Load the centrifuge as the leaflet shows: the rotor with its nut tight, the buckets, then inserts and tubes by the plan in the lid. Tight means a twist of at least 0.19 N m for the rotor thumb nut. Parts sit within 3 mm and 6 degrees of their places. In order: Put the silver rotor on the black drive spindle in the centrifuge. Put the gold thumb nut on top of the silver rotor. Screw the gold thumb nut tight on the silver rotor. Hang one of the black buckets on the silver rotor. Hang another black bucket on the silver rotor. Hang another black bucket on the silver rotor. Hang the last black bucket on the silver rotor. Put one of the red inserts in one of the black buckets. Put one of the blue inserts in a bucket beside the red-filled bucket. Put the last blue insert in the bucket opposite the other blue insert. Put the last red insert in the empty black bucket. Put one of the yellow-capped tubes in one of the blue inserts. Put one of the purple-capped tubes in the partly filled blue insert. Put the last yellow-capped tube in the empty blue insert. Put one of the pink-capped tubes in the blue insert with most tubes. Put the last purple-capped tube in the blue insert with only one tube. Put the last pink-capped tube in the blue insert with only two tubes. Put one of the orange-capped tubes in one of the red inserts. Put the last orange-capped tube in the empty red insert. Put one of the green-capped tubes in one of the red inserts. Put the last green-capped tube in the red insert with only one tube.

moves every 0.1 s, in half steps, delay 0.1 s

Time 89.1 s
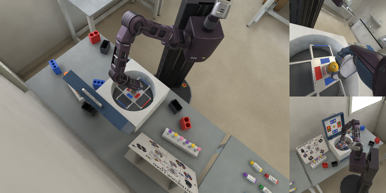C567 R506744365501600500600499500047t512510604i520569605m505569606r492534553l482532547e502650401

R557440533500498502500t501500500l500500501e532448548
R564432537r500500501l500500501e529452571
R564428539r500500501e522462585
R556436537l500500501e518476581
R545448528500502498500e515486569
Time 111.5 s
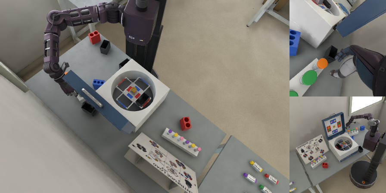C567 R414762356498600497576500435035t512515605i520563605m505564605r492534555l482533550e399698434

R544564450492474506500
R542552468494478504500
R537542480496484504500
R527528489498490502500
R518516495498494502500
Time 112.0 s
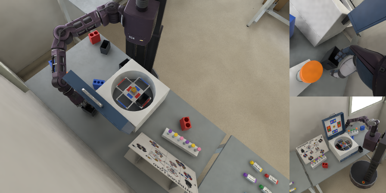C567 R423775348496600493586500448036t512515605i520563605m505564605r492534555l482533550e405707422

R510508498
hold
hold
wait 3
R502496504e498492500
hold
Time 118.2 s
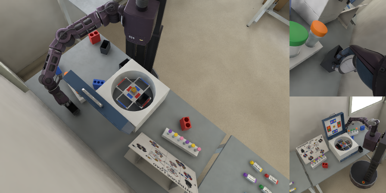C567 R398779350494600494575500433004t514531604i521548605m503548605r491536547l482535543e405712423

R496508508t503524489m501488493
R496508508
R496506506
hold
hold
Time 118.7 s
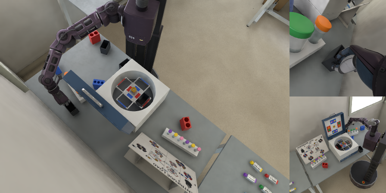C567 R396782351494600494575500433004t515530605i521548605m504547604r491536547l482535543e406714423

Rt501525489m500490495
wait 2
Rt501513495i497493497m501495497
Rt501500500i500500501m501500500
R504494502t500498500i501502500m500502500
Rt500496500i501504500m499504500
R502488500t499490499i501510499m499511500r500500501l500500501
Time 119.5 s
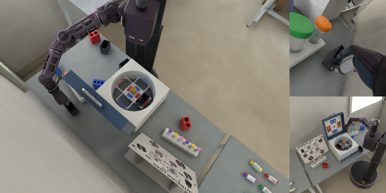C567 R396781352494600494574500433010t515527605i522550605m504549604r491536547l482535543e405713424

R502482500t499478499i500522500m500522501r500497503l501498502
R502470500t499470500i499530500m501528502r500498505l500498504
R504464502t499477500m501523500r500499503l500499503e488474507
R504468502500506500500i498512499r500500502l500500502
R506478504500512500500m501506499r500500502l500500503
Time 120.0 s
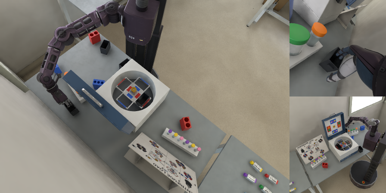C567 R396775351494600494574500432072t513497605i521582605m505581606r491534551l481533546e403709425

R508486504500520498500l500500502
R510486504502528498500r500500502
R512488503502536498500r500500502l501500501
R512488503502540496500
R512490503502542496500r500500502
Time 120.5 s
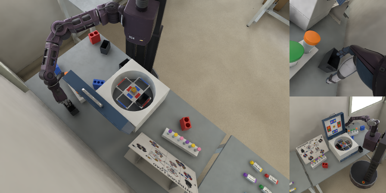C567 R398772352495600497555500416074t513496605i520582605m505583605r491534554l482533549e400704431

R510492500502542496500l500500501e493468514
R510492498502544494500
R510494498502544494500
R510496498502544494500
R508496496500542494500e498482500
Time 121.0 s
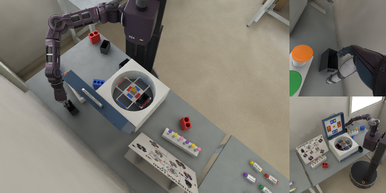C567 R400771352498600500522501402074t513496605i520582605m505583605r491533556l482533550e399696433

R508496494500542494500e500490500
R506498492500542494500e498502502
R506500490500544494500e500506498
R506502490498546492500e500510498
R506504490498544494500
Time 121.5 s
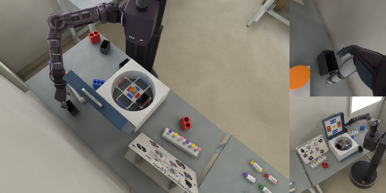C567 R401771350504600500486500401074t513496605i520582605m505583605r491533556l482533550e399696432

R504502490498544494500
R505502488498544494500
R507504488496544494500
R507506488496542496500
R504506490496542496500
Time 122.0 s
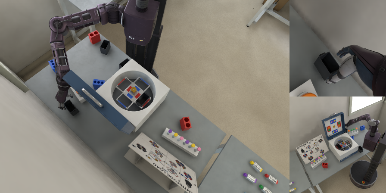C567 R402772347508600496452500412074t513496605i520582605m505583605r491533556l482533550e400699429

R506504490498538496500
R506504490498534498500
R506504494498528500500
R504504496498522500500
R504506498498516500500
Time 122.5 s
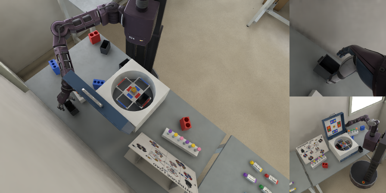C567 R403774345508599491430500429074t513496605i520582605m505583605r491533556l482533550e402702426

R502506498500510500500
hold
hold
R504498502500500500500
hold
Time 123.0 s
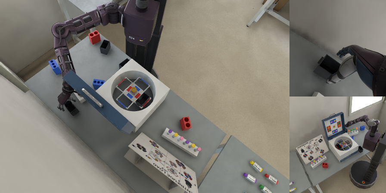C567 R403775344508599491427500432074t513496605i520582605m505583605r491533556l482533550e403702424

hold
R502516500t500504500i500494500m500495500
R502530498
R502534498t500504500i500494500m500495500
R502522500t499504500i500494500m500495500
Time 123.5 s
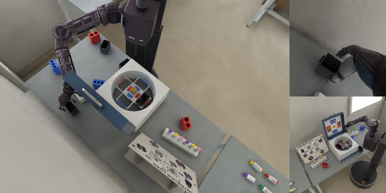C567 R403779344508599491427500432065t513500605i520577605m505578605r491533556l482533550e404705423

Rt499504500i500494500m500495500
Rt500504500i500494500m500495500
Rt500504500i500494500m500495500
Rt500504500i500495500m500495500
Rt500504500i500499500m500495500
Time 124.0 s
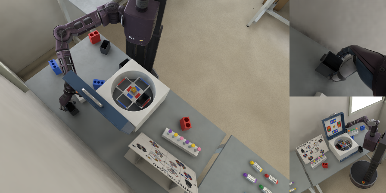C567 R403781344508599491427500432051t513505605i520568605m505570605r491533556l482533550e404706423

Rt500504500i500501500m500495500
Rt500504500m500495500
Rt500501500i500499500m500499500
Rt501510500i500494500m500495499r500500498l501500499
Rt501521497i499489499m500490497l501500498
Rt502528495i499486498m500487496r500500497
Rl500500498
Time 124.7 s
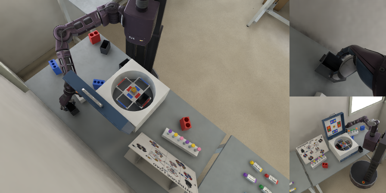C567 R403781344508599491427500432045t513509605i520566605m506567605r491533553l482533548e404706423

R502494500t502528494i499485497m499485496r500500498l500500498
R502490500r500500498
R502478500r500500498l501500498e498482502
R502468502r500500498
R502464502
R502464502r500500498l500500498
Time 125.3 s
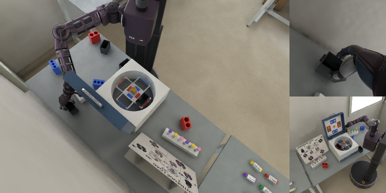C567 R403777344508599491427500432044t513509605i520566605m505566605r492533551l483533545e403702424

R502470500
R504478500
hold
Rr500501499l500501499
hold
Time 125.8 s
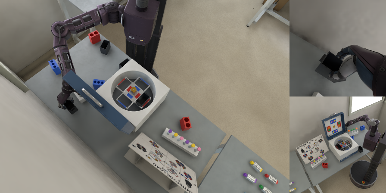C567 R404772344508599491427500432044t513509605i520566605m505566605r492533549l482533544e403701425

hold
R502488502
R502478504500498500500
R502460510500496500500r500501499l500501500
R503446518500494500500
R507426530500490500500
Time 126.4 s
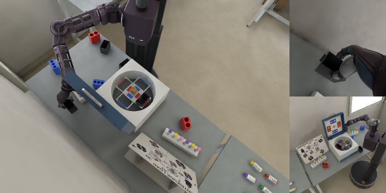C567 R403767345508599491428500431044t513509605i520566605m505566605r492534548l482535543e401698428

R514414543500486500500e477458557
R524406553500484500500
R535406560500484500500t501528494r500501500
R549410564500484500500
R559414563500484500500
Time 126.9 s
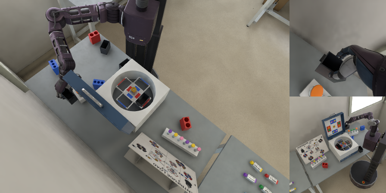C567 R408747356509599492436499423044t512509605i520566605m505566605r492535547l482535543e396689443

R571424557502488500500
R584432552502492500500
R596440543e506466494
R605450533e513448475
R613460521e526426451
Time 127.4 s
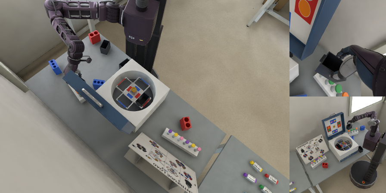C567 R427730369509599492442499418044t512509605i520566605m505566605r492536547l482535543e396682446

R617468514502504498500e543408434
R620478502502506498500e564396417
R621486492500508500500e586392408
R617494480500508500500e609396405
R615500471500508500500e624410410
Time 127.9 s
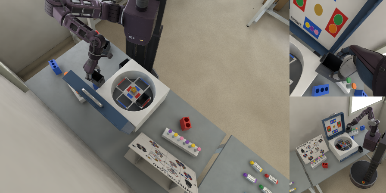C567 R455725370509599492439499421044t512509605i520566605m505566605r492536547l482535543e414658425

R612506461500508500500e626438412
R608514455500506500500e628460420
R599524447500506500500e616486425
R589532442e599512429
R573540445e569538435
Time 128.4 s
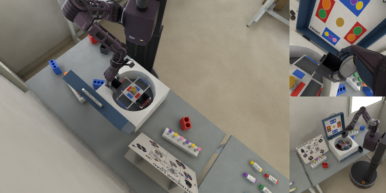C567 R480728359508599492434499425044t512509605i520566605m505566605r492536547l482535543e443650405

R556544453e547548444
R538544466
R523540477
R510532490t503529494
R504520498
